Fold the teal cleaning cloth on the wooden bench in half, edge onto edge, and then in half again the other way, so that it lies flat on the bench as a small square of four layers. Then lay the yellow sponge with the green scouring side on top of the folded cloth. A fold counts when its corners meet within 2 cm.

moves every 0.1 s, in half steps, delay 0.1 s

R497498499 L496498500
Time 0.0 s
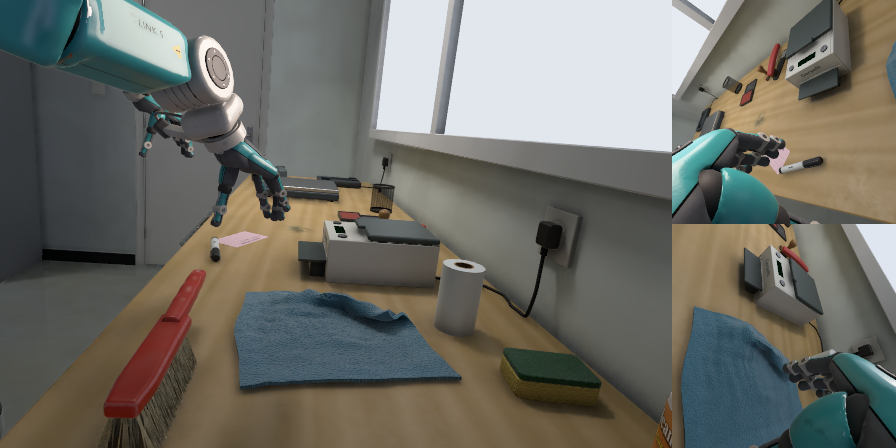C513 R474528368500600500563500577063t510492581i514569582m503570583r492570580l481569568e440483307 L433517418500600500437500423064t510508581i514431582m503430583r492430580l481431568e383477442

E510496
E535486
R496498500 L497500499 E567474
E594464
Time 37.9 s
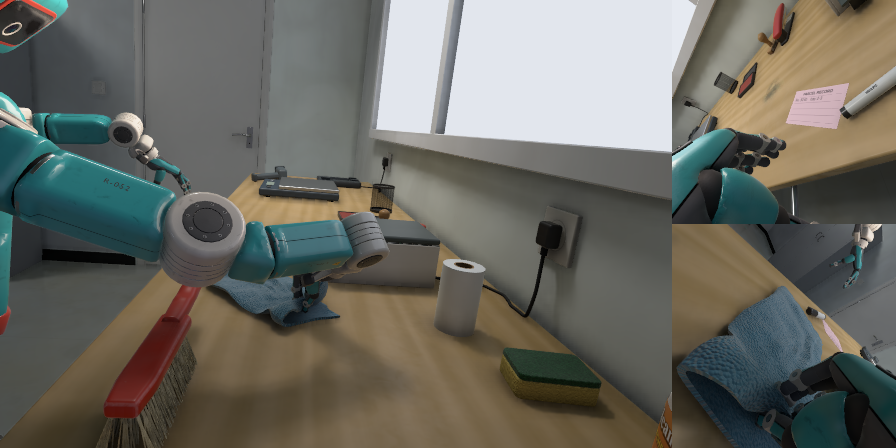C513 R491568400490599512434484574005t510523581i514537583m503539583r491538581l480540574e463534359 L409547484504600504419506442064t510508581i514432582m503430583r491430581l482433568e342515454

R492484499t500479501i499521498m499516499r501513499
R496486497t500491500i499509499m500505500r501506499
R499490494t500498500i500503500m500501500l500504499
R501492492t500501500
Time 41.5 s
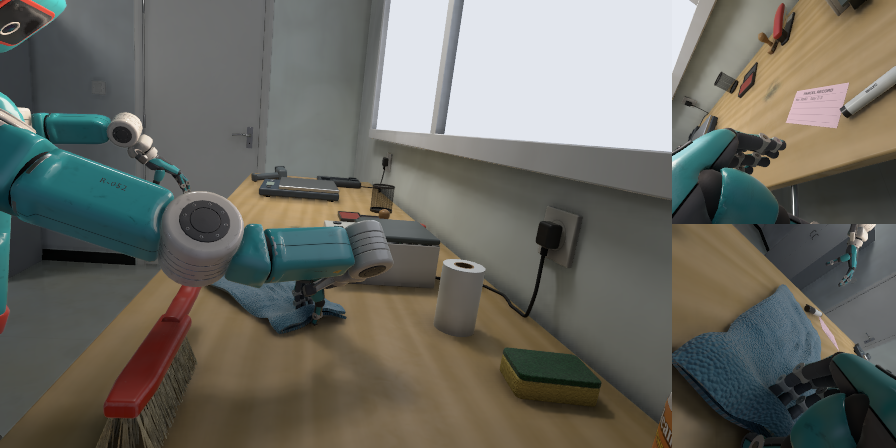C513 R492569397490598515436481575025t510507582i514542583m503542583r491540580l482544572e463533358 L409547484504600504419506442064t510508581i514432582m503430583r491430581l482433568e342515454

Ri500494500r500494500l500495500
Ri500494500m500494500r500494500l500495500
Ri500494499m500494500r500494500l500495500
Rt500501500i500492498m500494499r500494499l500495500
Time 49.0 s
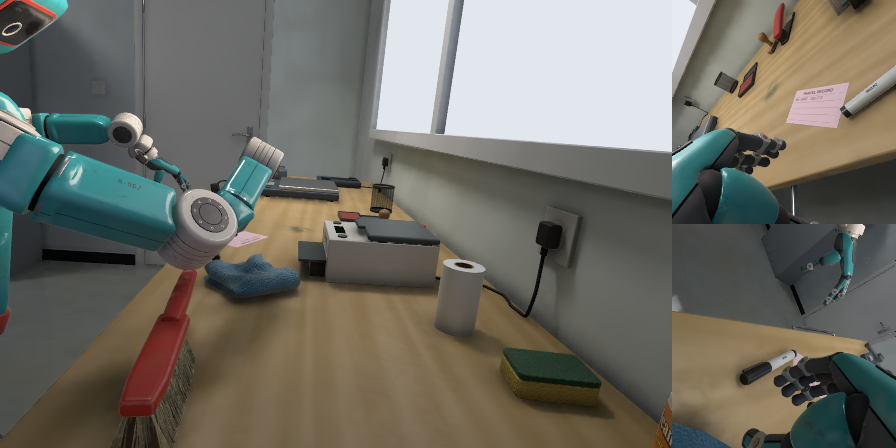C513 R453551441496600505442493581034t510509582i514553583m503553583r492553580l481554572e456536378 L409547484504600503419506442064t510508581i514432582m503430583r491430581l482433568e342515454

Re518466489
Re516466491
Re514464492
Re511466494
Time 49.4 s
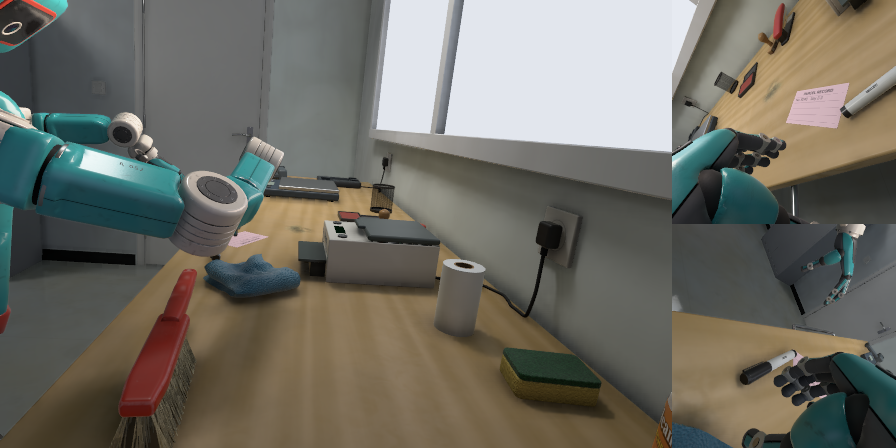C513 R453551441496600505442493581034t510509582i514553583m503553583r492553580l481554572e460530375 L409547484504600504419506442064t510508581i514432582m503430583r491430581l482433568e342515454

Re509466496
Re506468501
hold
hold
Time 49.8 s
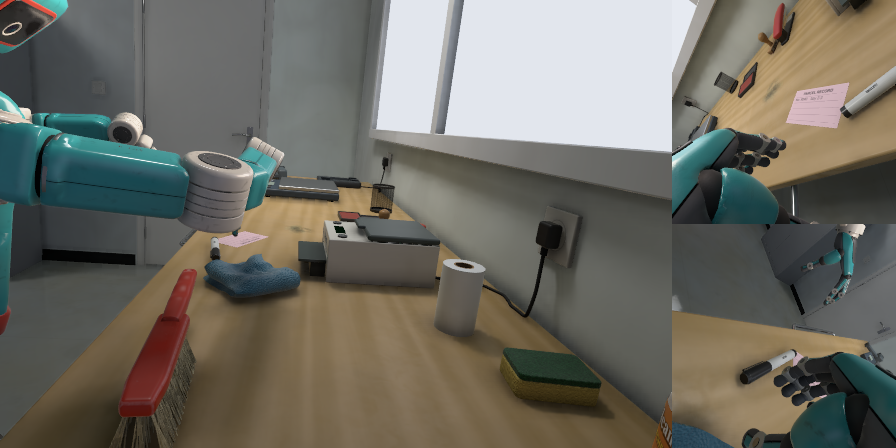C513 R453551441496600506442493581034t510509582i514553583m503553583r492553580l481554572e462522373 L409547484504600504419506442064t510508581i514432582m503430583r491430581l482433568e342515454

R499500496t500499500i500501500m500501500r500501500l500501500
R505506495495496495500t500490500i500510500m500510500r500510500l500509498
R511512494490494490500
R517520495483490485500
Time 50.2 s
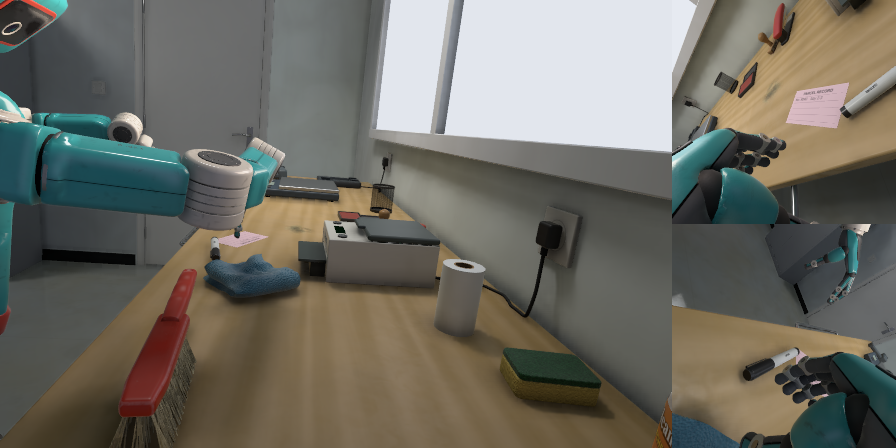C513 R454552441498600503440497580044t510504582i514558583m503558583r492559581l481559572e462522374 L409547484504600504419506442064t510508581i514432582m503430583r491430581l482433568e342515454

R524524492477488481500
R524526490475488479500
R522524490477488479500
R518518491483490485500
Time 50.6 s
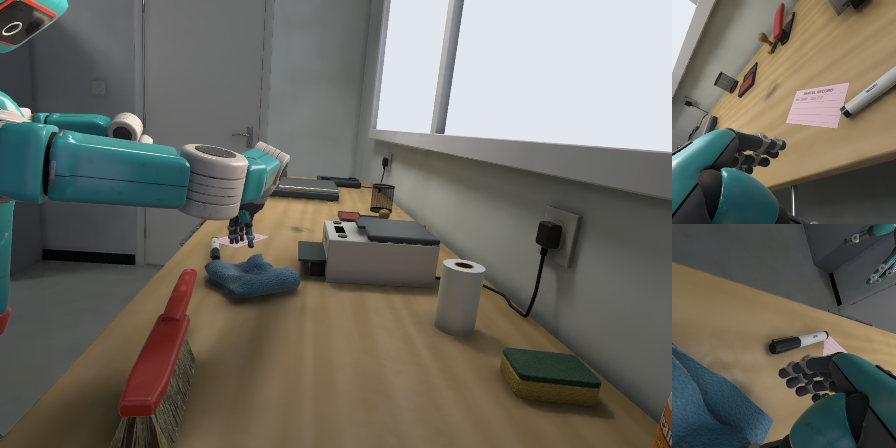C513 R460557439512598487435518573054t510499582i514563583m503563583r492563580l481563570e459520380 L409547484504600503419506442064t510508581i514432582m503430583r491430581l482433568e342515454

R512512492490494490500
R505506495495498495500
hold
hold
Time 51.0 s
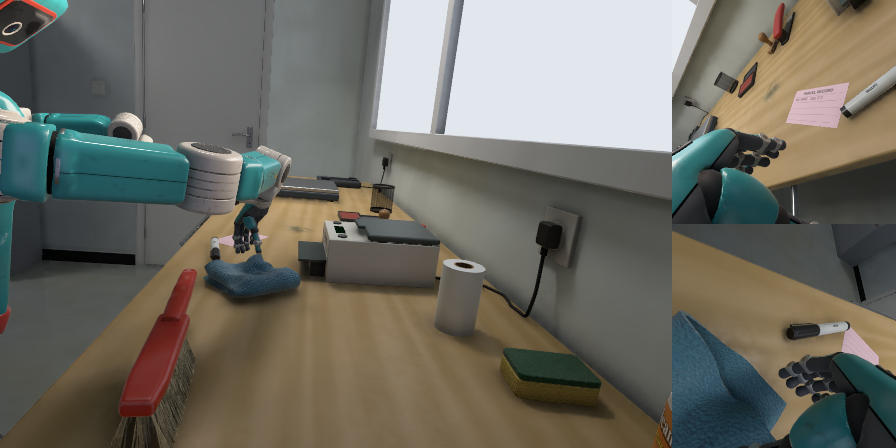C513 R463560439519596480433527569054t510499582i514563583m503563583r492563580l481563570e457520384 L409547484504600504419506442064t510508581i514432582m503430583r491430581l482433568e342515454

hold
R497516495
R497532495
R499536496
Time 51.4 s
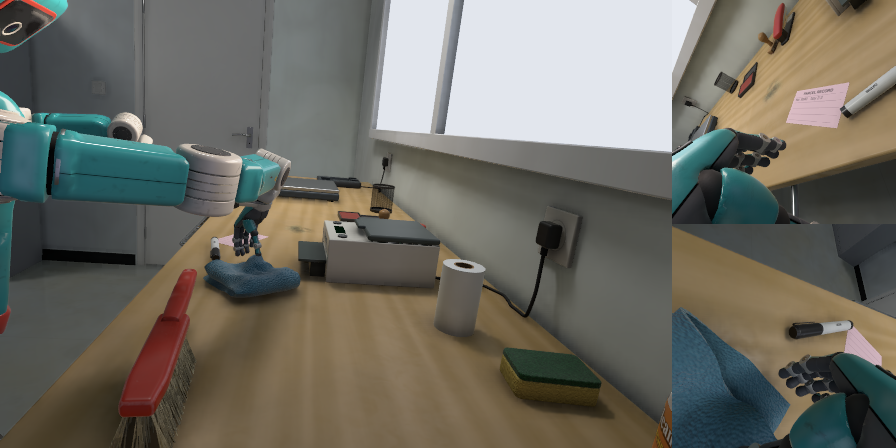C513 R462562439519596480433527569054t510499582i514563583m503563583r492563580l481563570e457521384 L409547484504600504419506442064t510508581i514432582m503430583r491430581l482433568e342515454

R499532496
R497518495
hold
R497500493
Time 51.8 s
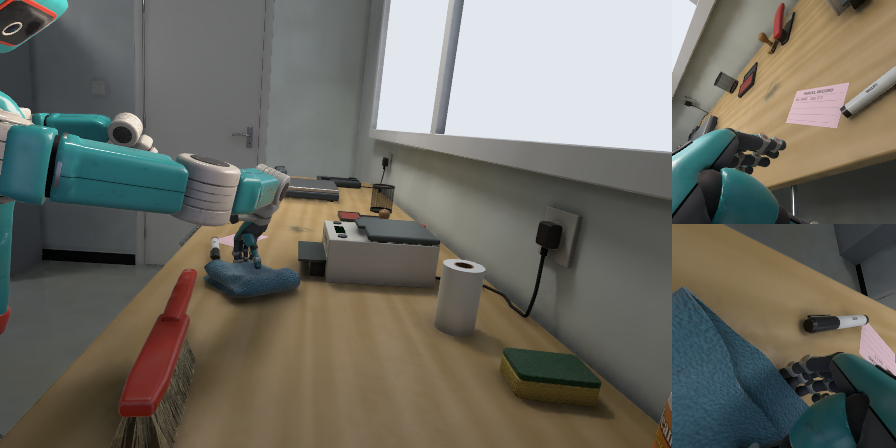C513 R462568439519596480433527569054t510499582i514563583m503563583r492563580l481563570e456524384 L409547484504600503419506442064t510508581i514432582m503430583r491430581l482433568e342515454

hold
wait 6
Rt500505500i500496500m500495500r500495500l501490502
hold
Rt500505500i500496500m500495500
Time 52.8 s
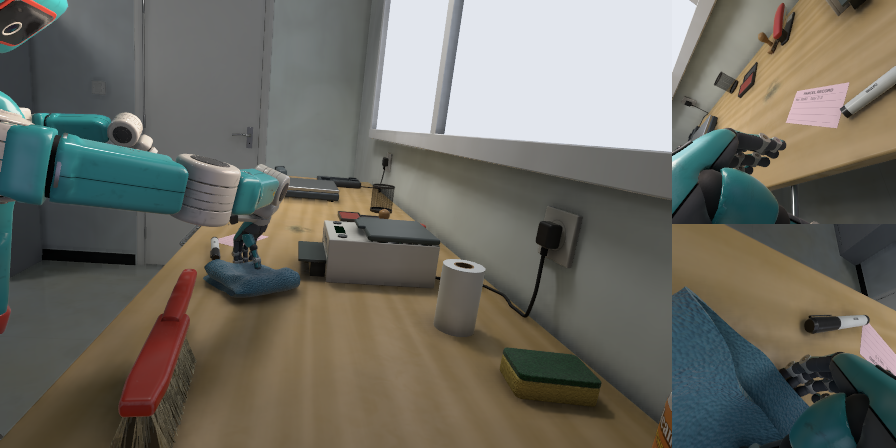C513 R462568439519596480433527569053t510500582i514562583m503562583r492562580l482561571e456524384 L409547484504600503419506442064t510508581i514432582m503430583r491430581l482433568e342515454

Rt500505500i500496500m500495500r500495500l500495500
Rt500505500i500496500m500495500r500495500l500496500
R497498495t500505500i500496500m500495500r500495500l500496500
Rt500505500i500496500m500495500r500495500l500496500
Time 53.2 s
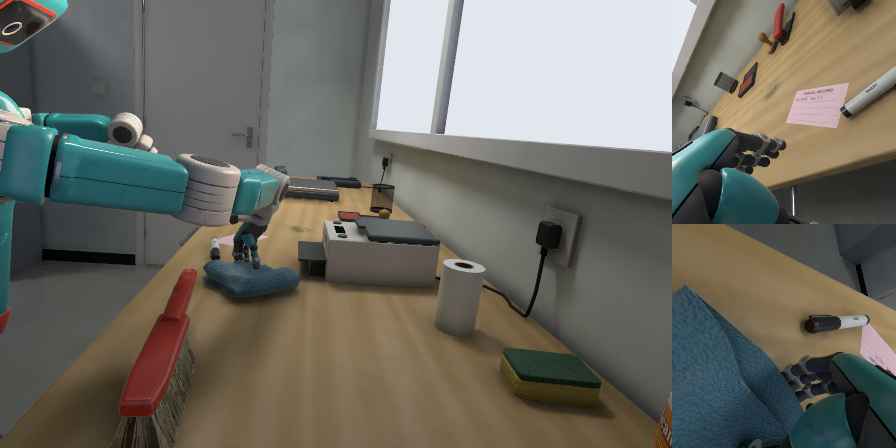C513 R462568439519596480433527569042t510504582i514556583m503555583r492555580l482551572e456524384 L409547484504600504419506442064t510508581i514432582m503430583r491430581l482433568e342515454

Rt500505500i500496500m500495500r500495500l500496500
Rt500505500i500495500m500495500r500495500l500496500
Rt500501500i500495500m500495500r500495500l500495500
Ri500494500m500495500r500495500l500495500
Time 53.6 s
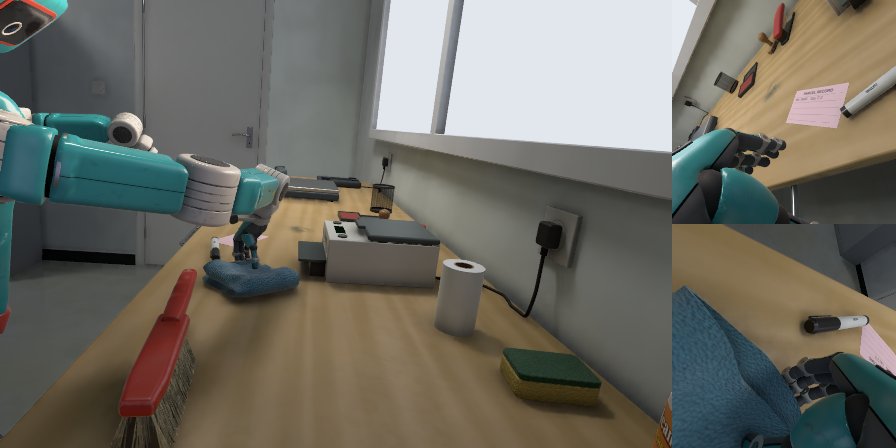C513 R462568439519596480433527569033t510507582i514551583m503549583r492550580l482547572e456524384 L409547484504600503419506442064t510508581i514432582m503430583r491430581l482433568e342515454

Rt500499500i500494500m500494500r500495500l500495500
Ri500494500m500494500r500494500l500495500
Ri500494500m500494500r500494500l500495500
Ri500494500m500494500r500494500l500494500
